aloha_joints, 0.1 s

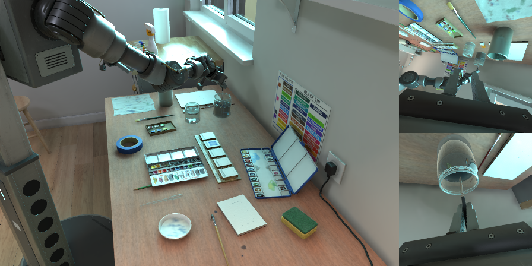R joints 46 15 -28 47 -10 -44 42, 801 -321 160, 69 -12 -71, 17 99 0, 6. L joints 41 26 -34 72 -70 6 29, 582 104 222, 12 -87 -47, 98 18 -9, 26. Torso joints 853. Base. Camera -455 -1044 786, 70 48 -53, 57 -82 0
[0.723, 0.451, -0.587, 1.253, -1.224, 0.105, 0.513, 0.24, 0.802, 0.253, -0.489, 0.816, -0.181, -0.774, 0.733, 0.06, 0.853, 0.000, 0.000, 0.000]

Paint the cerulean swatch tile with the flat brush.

[0.722, 0.452, -0.586, 1.255, -1.224, 0.104, 0.513, 0.24, 0.721, 0.315, -0.413, 1.109, -0.268, -0.970, 0.777, 0.00, 0.853, 0.000, 0.000, 0.000]
